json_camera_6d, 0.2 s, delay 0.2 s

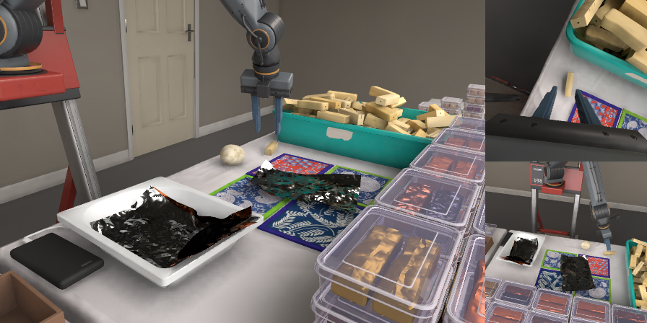R 71 -95 1068, 6 77 64, 95 15 -26, 46. Camera 352, 4 -94 -34
{"arm": {"position": [0.071, -0.095, 1.068], "rotation": [0.297, -0.623, 0.723, 0.953, 0.148, -0.264], "gripper": 0.046}}

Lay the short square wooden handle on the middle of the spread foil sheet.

{"arm": {"position": [0.072, -0.092, 1.070], "rotation": [0.301, -0.623, 0.722, 0.952, 0.150, -0.267], "gripper": 0.049}}
